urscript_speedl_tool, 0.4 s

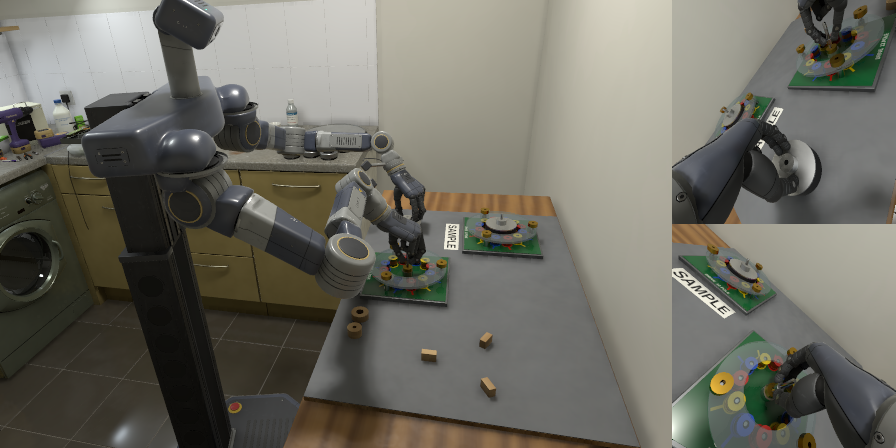R 141 628 1022, 5 100 0, 99 -5 -15, 7, tips 15 35 124, 24 57 124, 6 57 125, -10 43 56, -22 42 51. L 179 650 1298, 0 100 0, -66 0 75, 37, tips 15 -21 124, 24 -73 125, 6 -73 125, -10 -40 66, -21 -39 59. Base. Camera 707, -3 45 89, 100 6 0

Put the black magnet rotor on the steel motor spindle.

speedl(in_tool([0.001, 0.000, 0.005, 0.00, 0.00, 0.00]), a=5) # right
rq_move(255) # right
set_thumb([0.000, 0.000, 0.000]) # right
set_index([0.000, 0.000, 0.000]) # right
set_middle([0.000, 0.000, 0.000]) # right
set_ring([0.000, 0.000, 0.000]) # right
set_little([0.000, 0.000, 0.000]) # right
speedl(in_tool([0.000, 0.000, 0.000, 0.00, 0.00, 0.00]), a=5) # left
rq_move(156) # left
set_thumb([0.000, 0.000, 0.000]) # left
set_index([0.000, 0.000, 0.000]) # left
set_middle([0.000, 0.000, 0.000]) # left
set_ring([0.000, 0.000, 0.000]) # left
set_little([0.000, 0.000, 0.000]) # left
set_base([0.000, 0.000, 0.000])
